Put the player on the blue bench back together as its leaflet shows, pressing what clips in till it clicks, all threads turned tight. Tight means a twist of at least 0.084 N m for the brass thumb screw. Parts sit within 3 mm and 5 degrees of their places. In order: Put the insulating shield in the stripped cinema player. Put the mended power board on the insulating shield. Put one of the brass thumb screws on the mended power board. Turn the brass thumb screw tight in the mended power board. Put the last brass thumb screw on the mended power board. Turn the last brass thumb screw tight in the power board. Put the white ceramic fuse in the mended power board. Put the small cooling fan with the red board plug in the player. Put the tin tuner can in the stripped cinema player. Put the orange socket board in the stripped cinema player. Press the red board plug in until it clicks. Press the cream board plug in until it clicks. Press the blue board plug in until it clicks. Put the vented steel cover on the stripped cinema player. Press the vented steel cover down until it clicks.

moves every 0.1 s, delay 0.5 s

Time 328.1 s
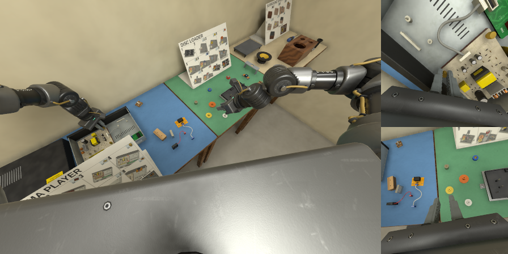C561 R541634349460582541571500570022e630561315 L373669337500600500463500407011e370556292

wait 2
L500499500500500500510
L500499500500500500508
hold
L500499500
L500500500500488500500
L500500500500466500500
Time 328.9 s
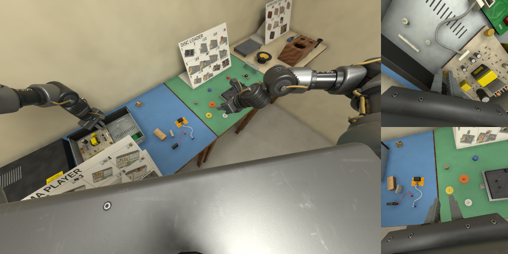C561 R541634349460582541571500570022e630561315 L373669337500600500462500408011e371556292

L500500499500450500500
L500500499500444500500
L500500500500442500500
L500500500500443500500
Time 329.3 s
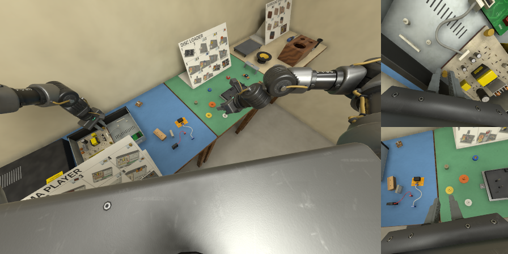C561 R541634349460582541571500570022e630561315 L373669337500600500463500407019e370555292

L500500500500443500500
L500500500500443500500
L500500500500443500500
L500500500500443500500
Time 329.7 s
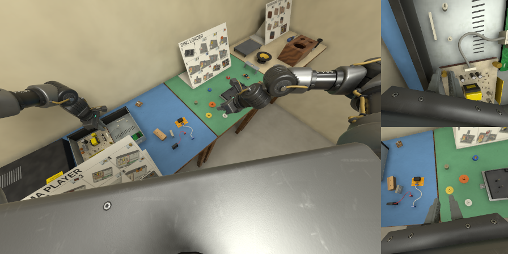C561 R541634349460582541571500570022e630561315 L373669337500600500532500405019e369559289

L500500500499442500500e500507496
L500500500499442500500
L500500500500455500500
L500500500500478500500
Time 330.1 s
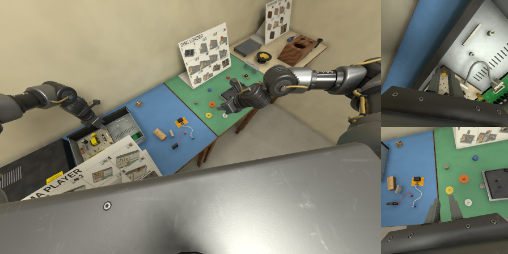C561 R541634349460582541571500570022e630561315 L373669337500600500591500460019e367564287

L500500499500494500500
hold
hold
L500500500500500500481
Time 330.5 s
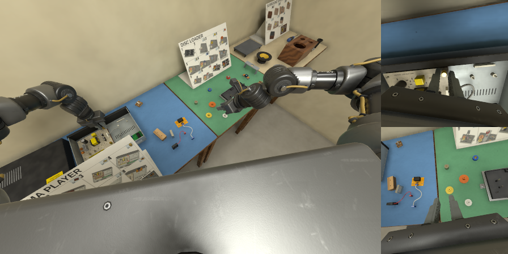C561 R541634349460582541571500570022e630561315 L373669337500600500592500539019e367568285

hold
hold
hold
hold
hold
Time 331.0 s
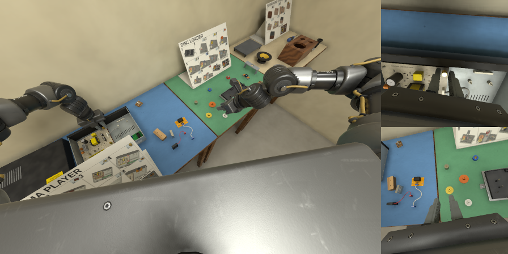C561 R541634349460582541571500570022e630561315 L373669337500600500587500549019e366569284

L501499500500504500500
L501499500500519500500
L501499500500536500500
L501499500500545500500
L501499500500547500500
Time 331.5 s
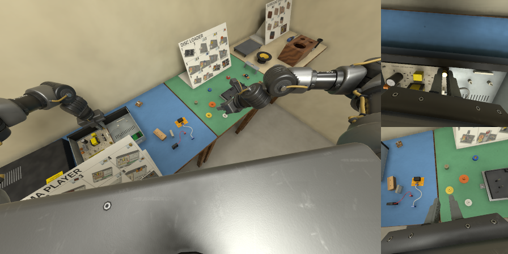C561 R541634349460582541571500570022e630561315 L373669337500600500587500549011e366569284

L501499500500547500500
L501499501500546500500
L501499500500540499500e502490504
L501499500500533500500
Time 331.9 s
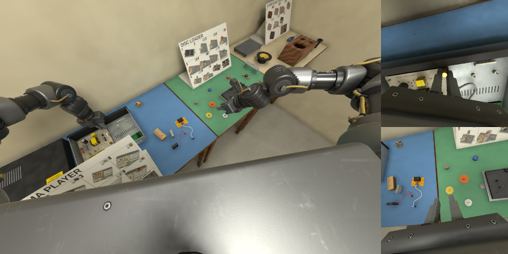C561 R541634349460582541571500570022e630561315 L373669337500600500599500517011e367567285

L500499500501524500500
L500500499500518500500
L500500499500512500500
L500500500500509500500
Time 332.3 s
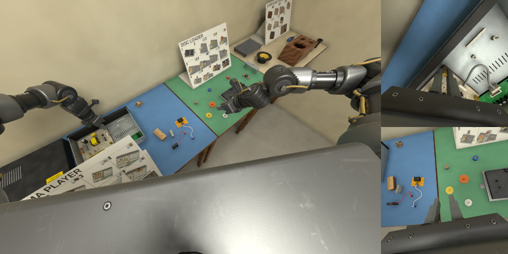C561 R541634349460582541571500570022e630561315 L373669337500600500588500453011e367564287

L500500500500506500500
L500500500500504500500
L500500500500503500500
L500500500500502500500
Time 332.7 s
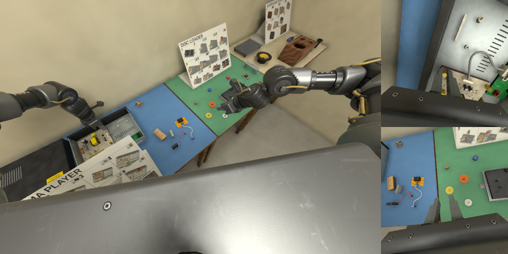C561 R541635349460582541571500570022e630561315 L373669337500600500568500427011e368562288

hold
L500500500500501500500
hold
hold
